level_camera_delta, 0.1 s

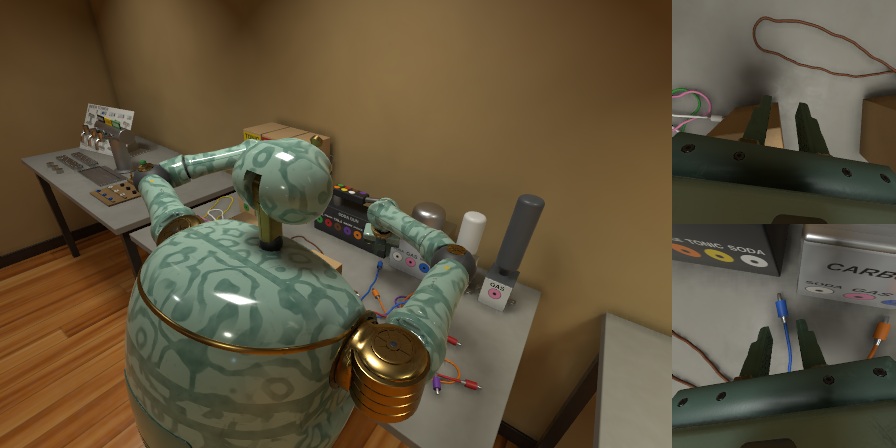R 180 638 900, 13 91 39, 96 -2 -26, 29. L -183 535 982, 21 97 13, 55 0 -84, 30. Base. Camera 732, 2 51 86, 100 -4 0

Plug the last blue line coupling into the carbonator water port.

R499528502514501496500 L500500500 B500500500
